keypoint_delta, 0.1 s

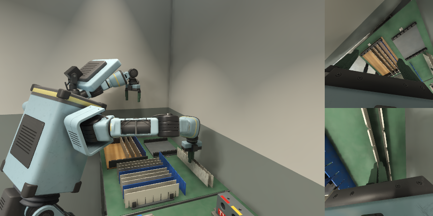R 185 527 1032, 0 100 0, 94 0 35, 2. L -227 240 1462, -1 100 0, 86 0 -51, 110. Base. Camera 580, 1 20 98, 100 -3 0

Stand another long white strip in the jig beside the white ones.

R499468500505500502497500499 L500500500
